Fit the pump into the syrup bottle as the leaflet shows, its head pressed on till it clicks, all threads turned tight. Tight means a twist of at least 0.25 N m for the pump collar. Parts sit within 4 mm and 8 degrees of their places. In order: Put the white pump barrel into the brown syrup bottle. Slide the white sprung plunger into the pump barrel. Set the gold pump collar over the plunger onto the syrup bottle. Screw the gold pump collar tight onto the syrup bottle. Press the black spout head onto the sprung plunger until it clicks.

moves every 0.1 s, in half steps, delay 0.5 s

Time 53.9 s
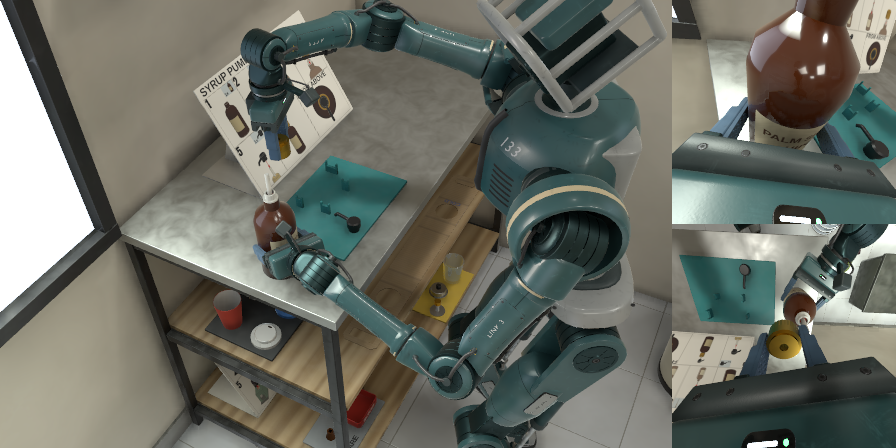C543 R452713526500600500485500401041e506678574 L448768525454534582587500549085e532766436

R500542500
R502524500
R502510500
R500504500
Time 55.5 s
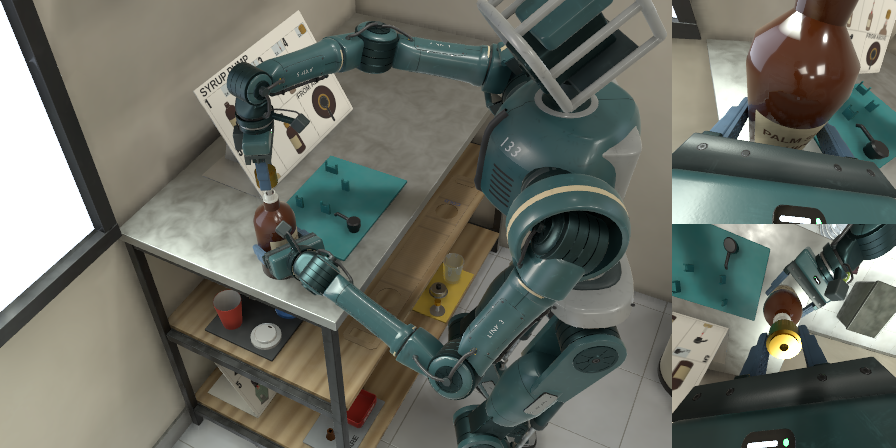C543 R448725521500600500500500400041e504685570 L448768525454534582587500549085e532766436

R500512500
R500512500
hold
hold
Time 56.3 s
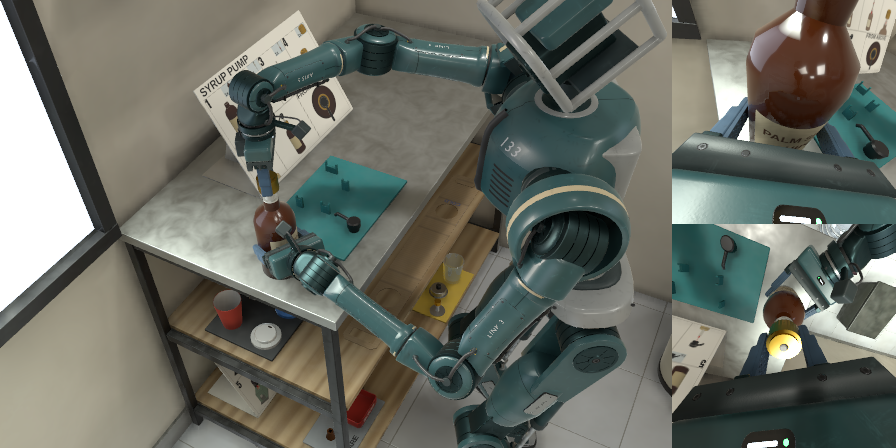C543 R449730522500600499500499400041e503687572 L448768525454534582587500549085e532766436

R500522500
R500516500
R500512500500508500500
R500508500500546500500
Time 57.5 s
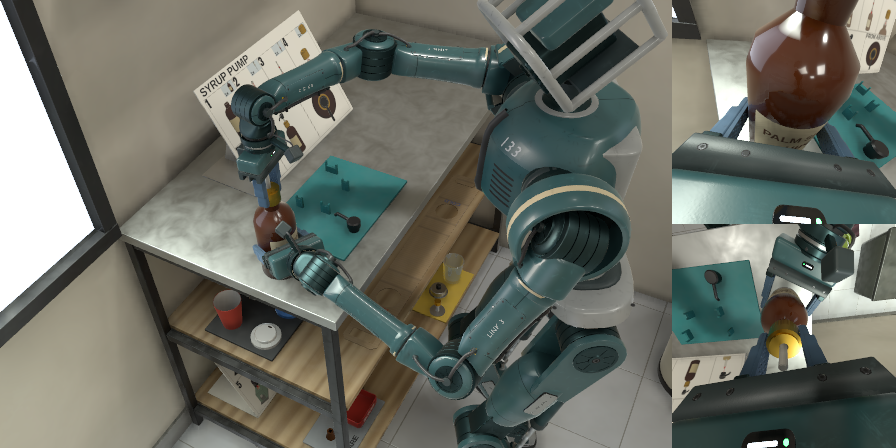C543 R449736522501600499440500420041e503690573 L448768525454534582587500549085e532766436

R500506500502616499500
R500506502503614497500e501490494
R500506502503614497500
R500506500503614497500
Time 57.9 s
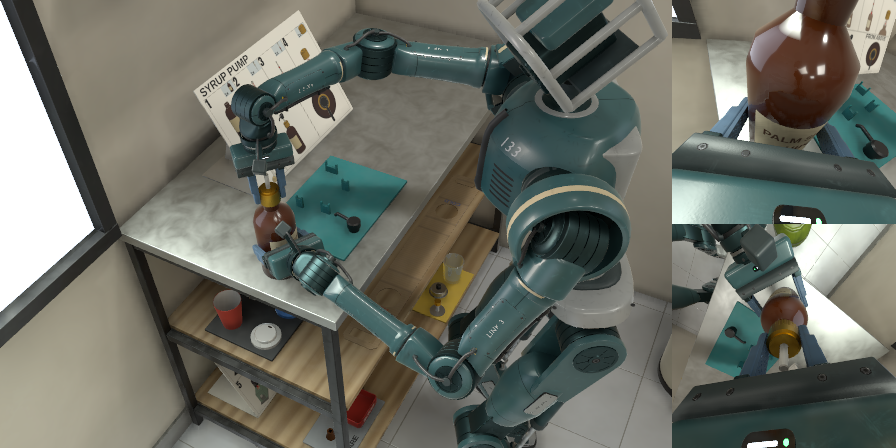C543 R448737522500600498401500490041e503690574 L448768525454535582587500549085e532766436

R500506500503610497500
R500504500500584498500
R500504502500556498500
R500504502500542498500
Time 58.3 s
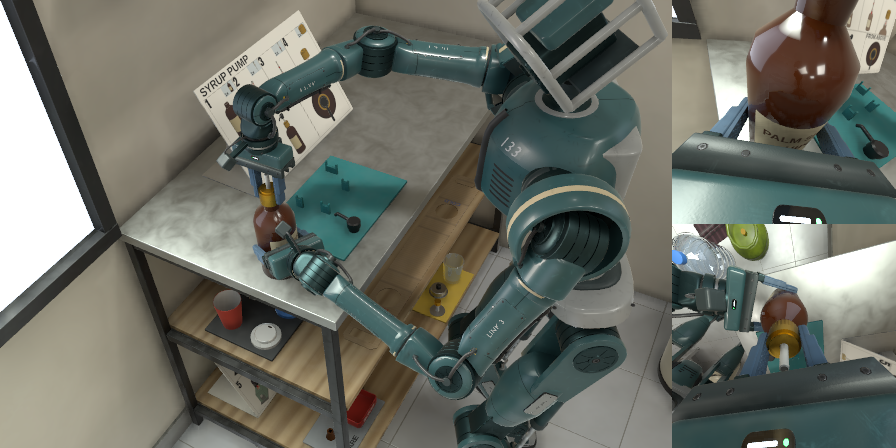C543 R448737522500600499426501567041e504688574 L448768525454535582587500549085e531766436

R500500500500498500500 L500500500
hold
hold
hold
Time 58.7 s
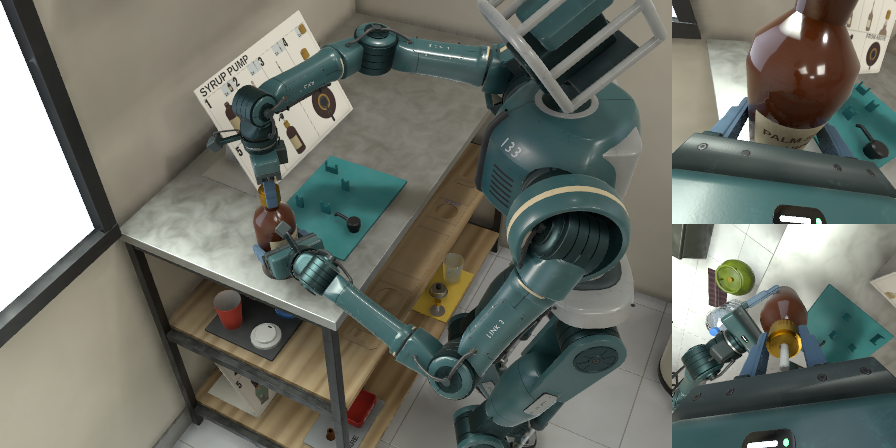C543 R449737522500600499485501599041e504687573 L448768525454535582587500549085e532766436

hold
R500500500500516500500
R500500500500534500500
R498500500500550500500
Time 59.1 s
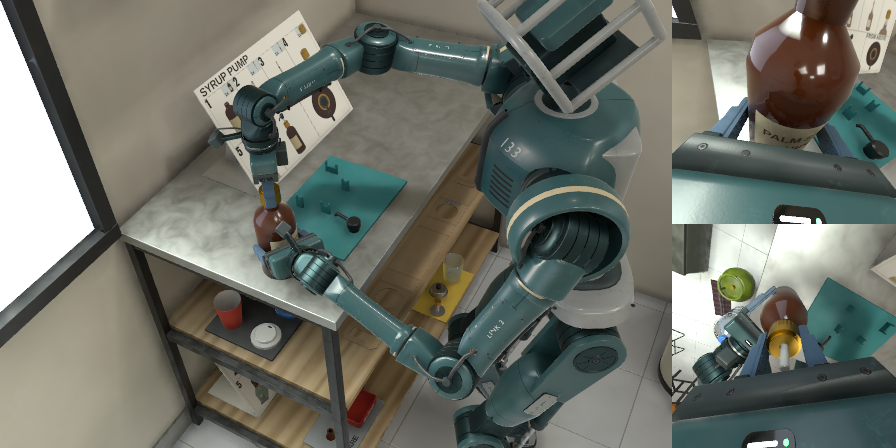C543 R449737522500600499488501599041e504687574 L448768525454534582587500549085e532766436

R498500500500558500500
R500500500500570500500
R500500500500584500500
R500500500500598500500
R500500500500608500500
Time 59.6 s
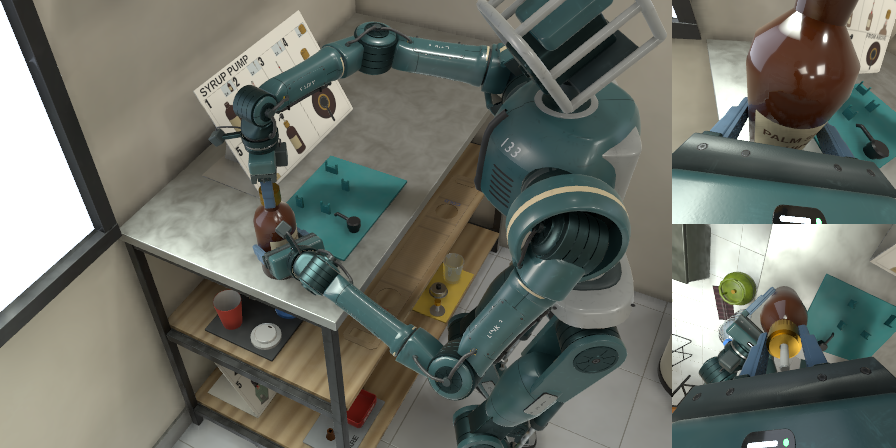C543 R449737522499600499505501600041e504687573 L448768525454534582587500549085e532766436

R500500500500612500500
R498500500500612498500
R498500500500612500500
R500500500500606500500
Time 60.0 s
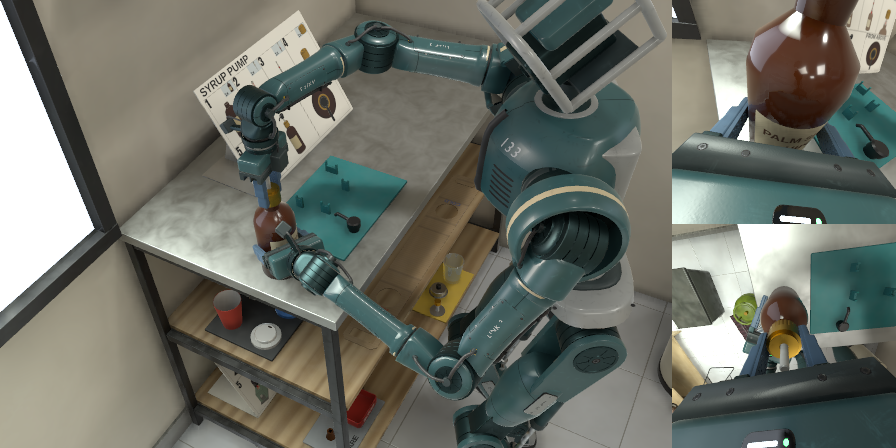C543 R449737522499600499557501582041e504686573 L448768525454534582587500549085e532766436

R500500500498566500500
R500500500498526500500
hold
hold
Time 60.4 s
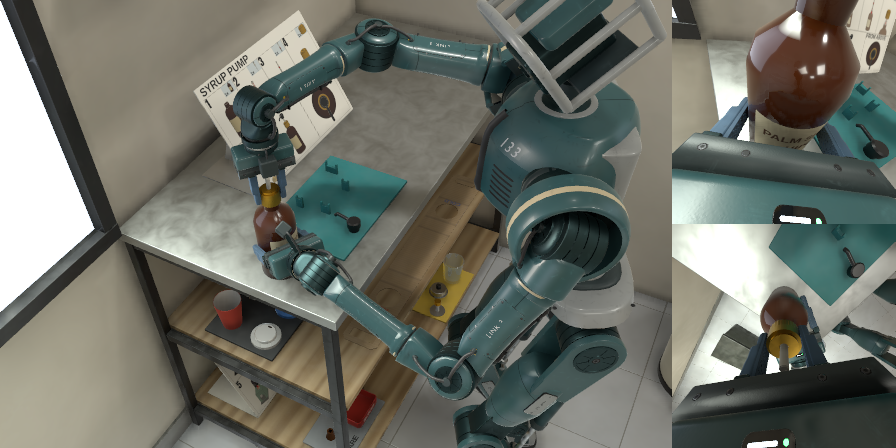C543 R448737522500600500599500513041e504685573 L448768525454535582587500549085e531766436

R500500500500452500511
R500500500500406500500
R500500500499388498500
R500502500499388498500
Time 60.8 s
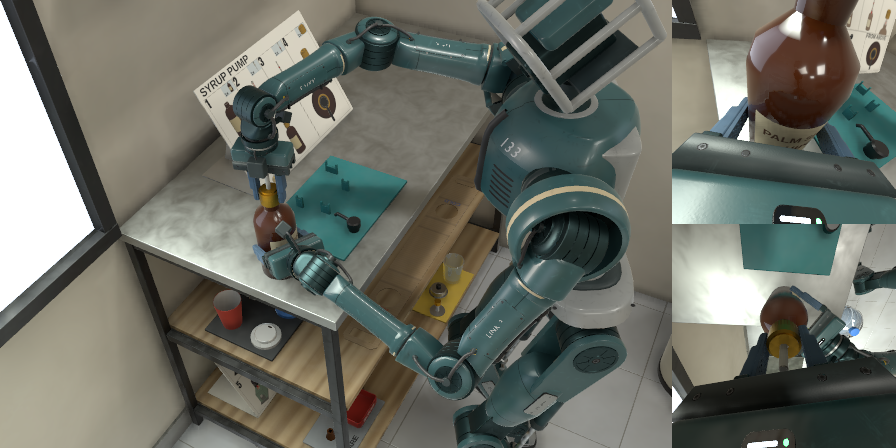C543 R449737522499600500596500473041e504684573 L448768525454534582587500549085e532766436

R500502500500388500500
R500500500500388500500
R500498500500388500500
R500500500500386500500
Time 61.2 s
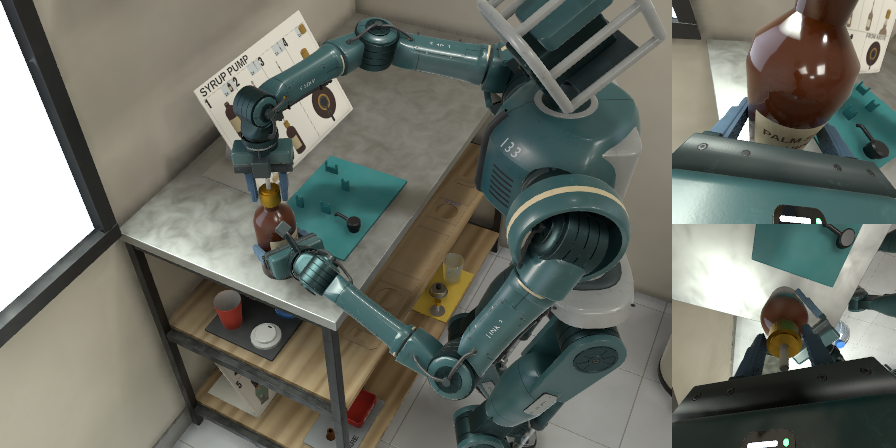C543 R449737522499600500599501517052e504685573 L448768525454534582587500549085e532766436

R500500500500388500500
R500500500500386500500
R500500500500388500500
R500500500500388500500
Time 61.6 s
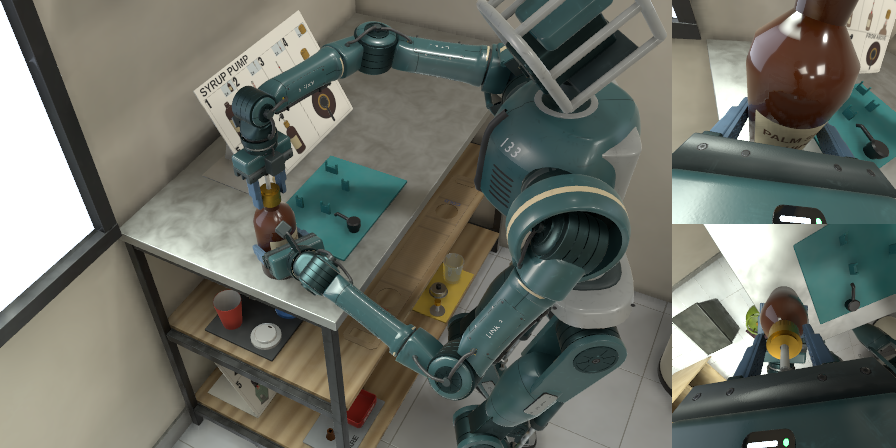C543 R448737522500600500554500584052e504687573 L448768525454534582587500549085e532766436

R500500500498386500500
R500500500500386500500
R500500500500388500500
R500500500500388500500
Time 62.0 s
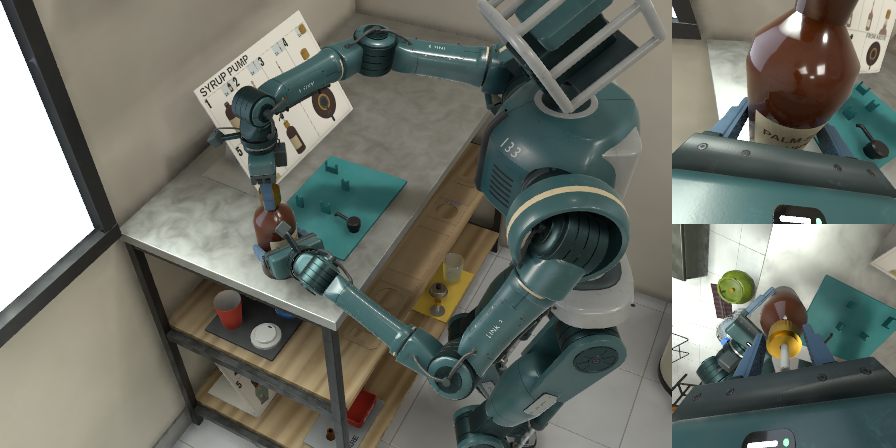C543 R448737522500600500473500596052e503688573 L448768525454534582587500549085e532766436

R500500500500386500500
R500500500500388500500
R500500500500388500500
R500500500500386500500
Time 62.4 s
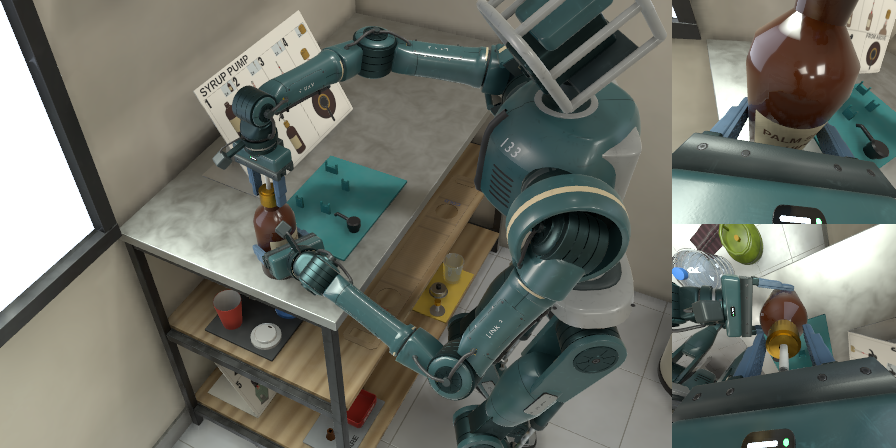C543 R448737522499600500411499545052e503689573 L448768525454534582587500549085e532766436

R500500500500386500500
R500500500500388500500
R500500500500388500500
R500500500500402500460
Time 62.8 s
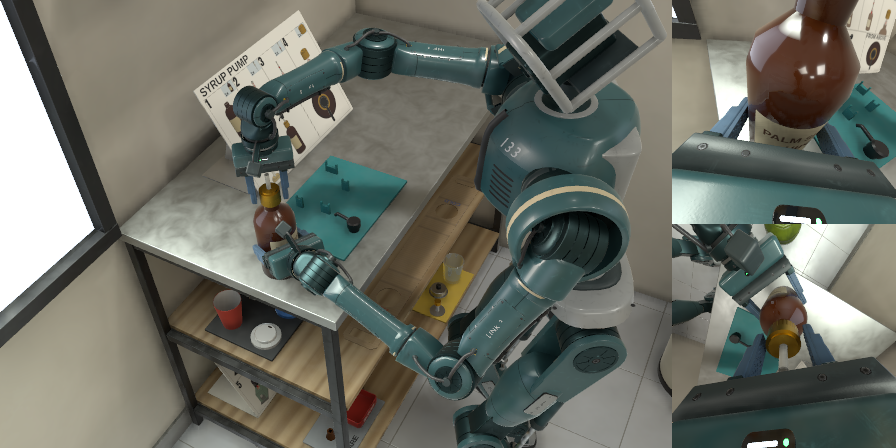C543 R448737522499600500407499464052e503690574 L448768525454534582587500549085e532766436

R500500500500480500460
R500502500500564500460
R500502500500604500460e500488498
R500502500500614500490
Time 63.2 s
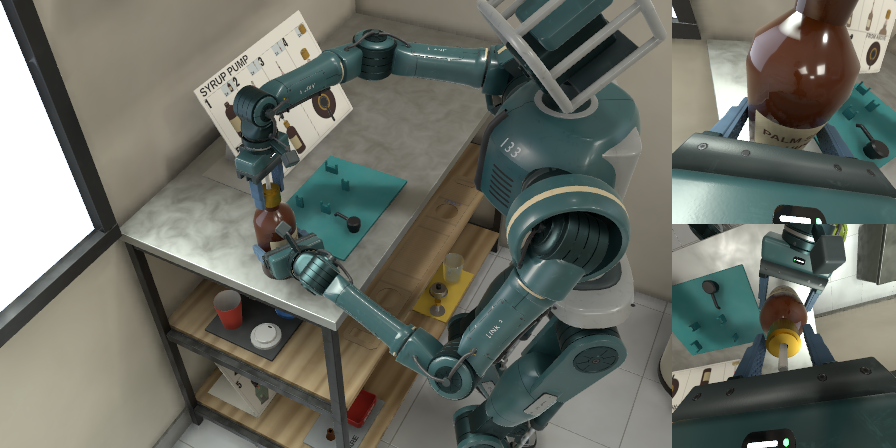C543 R448737522499600499464499407052e503691574 L448768525454534582587500549085e532766436

R500502500500612500490
R500502500500612500490
R500502500500614500500
R500502500500612500500
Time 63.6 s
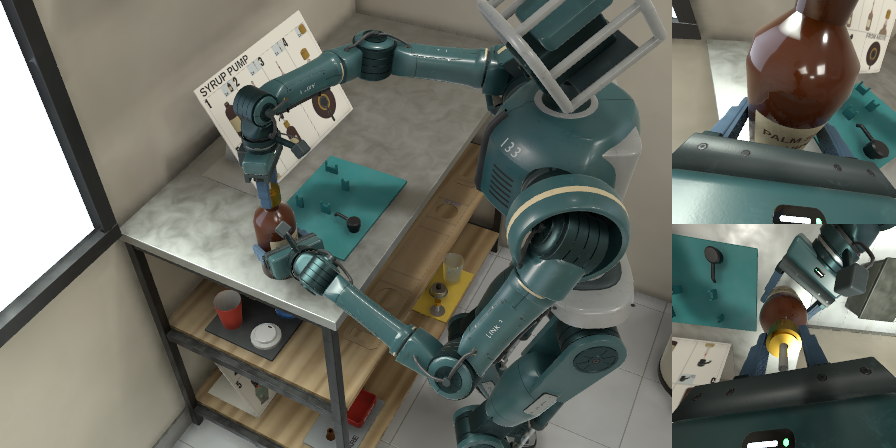C543 R448737522499600499461499408041e503690574 L448768525454534582587500549085e532766436

R500502498500612500500
R498502500500612500500
R498502500500614500500
R498502500500614500500
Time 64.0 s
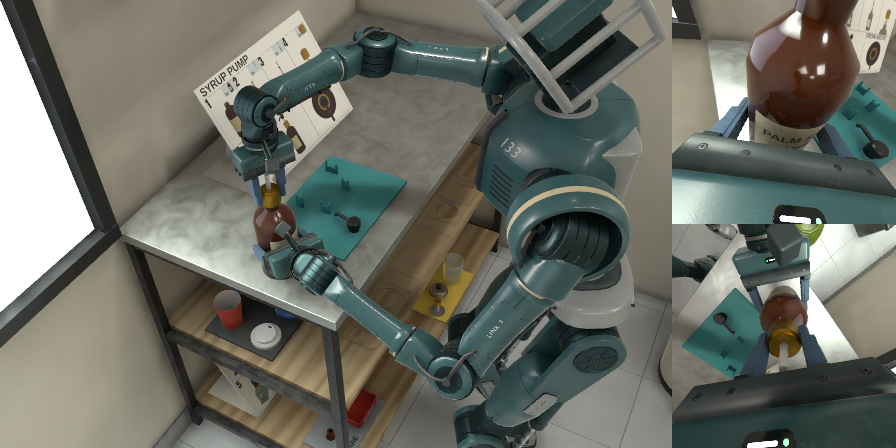C543 R448737522499600500406499467041e503689574 L448768525454534582587500549085e532766436

R498502500500614500500
R498502500500614500500
R498502500500612500500
R498502500500614502500
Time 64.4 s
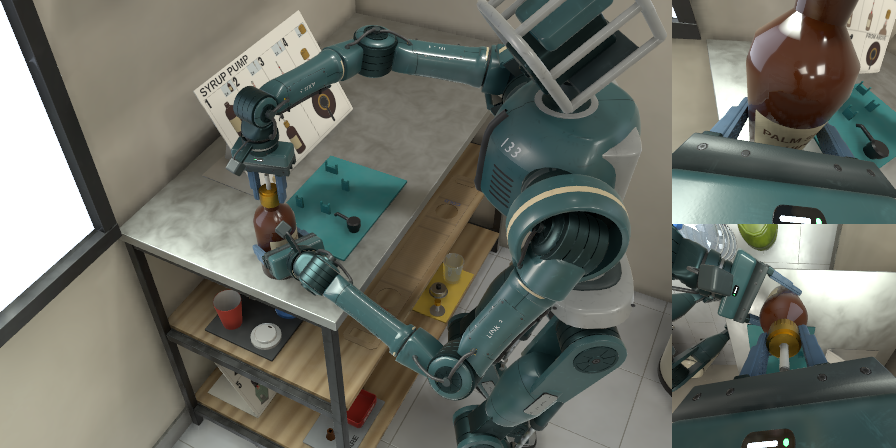C543 R449737522499600500412499547041e503688573 L448768525454535582587500549085e531766436

R498502500500612502500
R498502500500614500500
R498502501500614500500
R498502501500614502500
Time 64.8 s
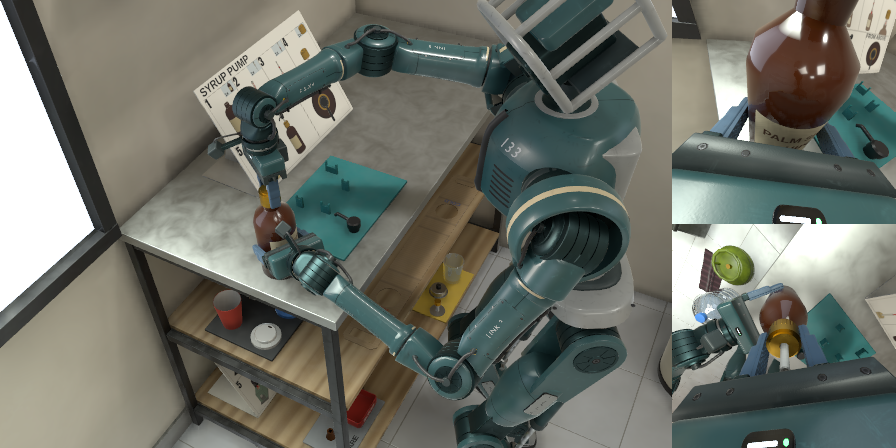C543 R449737522500600500476500597041e504688573 L448768525454535582587500549085e531766436

R498502501500612502500
R498502501500614500500
R498502501500612500500
R498502501500606500500
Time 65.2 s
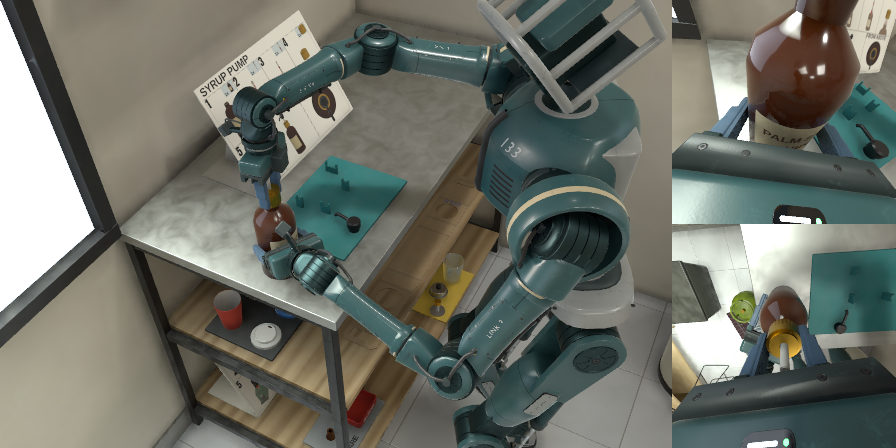C543 R449737522500600500557500582041e504687573 L448768525454534582587500549085e531766436

R500502502500568500500
hold
R500500502502504500500
hold
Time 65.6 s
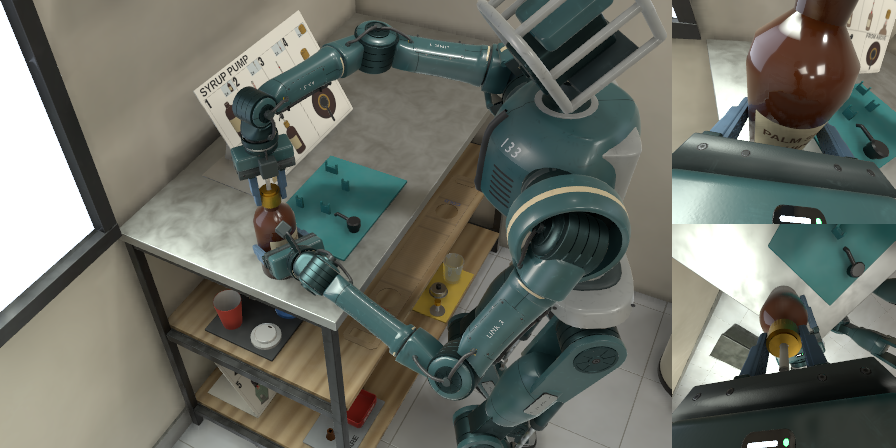C543 R449737522500600499599500514041e504686573 L448768525454534582587500549085e531766436

hold
R500500502500454500510
R500500502500408502500
R500502502500390502500
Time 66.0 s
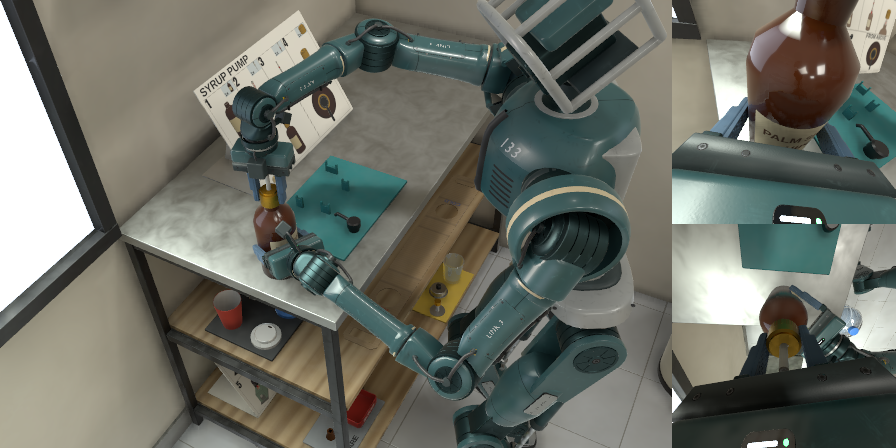C543 R449738522500600499597500474041e504685573 L448768525454534582587500549085e532766436

R500500498500386500500
R500500498500386500500
R500500498500388502500e500496500
R500500500500388502500
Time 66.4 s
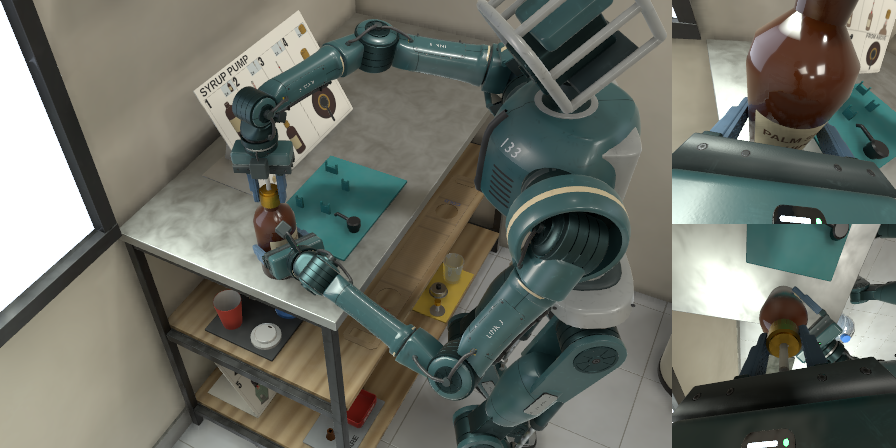C543 R448738522500600499600500506050e504686574 L448768525454535582587500549085e532766436

R500498500500388500500
R500500500500386500500
R500500500500386500500
R500500500500388500500
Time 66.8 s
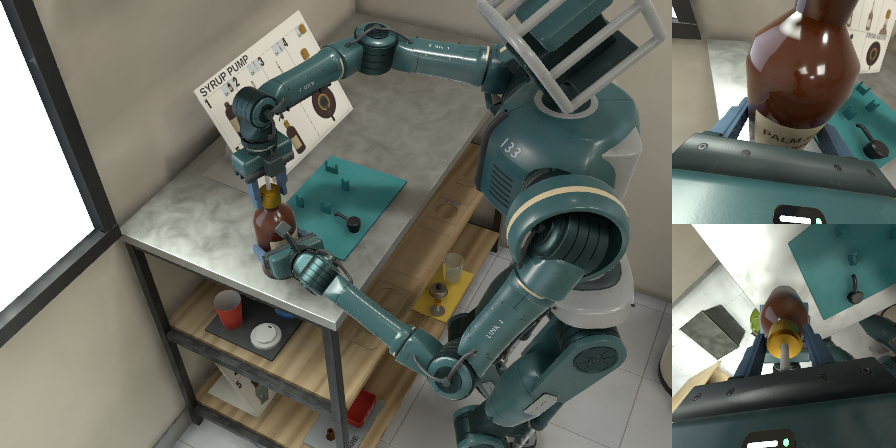C543 R448738522500600499562501578051e504687574 L448768525454534582587500549085e532766436

R500500500498388500500
R500500500498386500500
R500500502500388502500
R500500500500386502500
